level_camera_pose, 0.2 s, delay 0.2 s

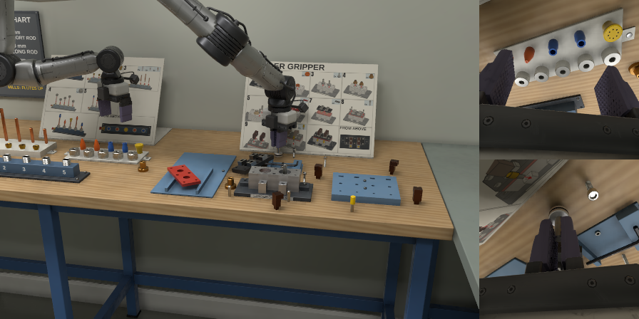R 118 522 1521, 0 100 0, 75 0 -66, 9. L -391 448 1579, 0 100 0, 76 0 -65, 94. Base. Camera 573, 0 36 93, 100 0 0
R530631630500600500575500434009 L402612645500600500576500435094 B500500500

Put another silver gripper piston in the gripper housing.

R526620615500600500575500434000
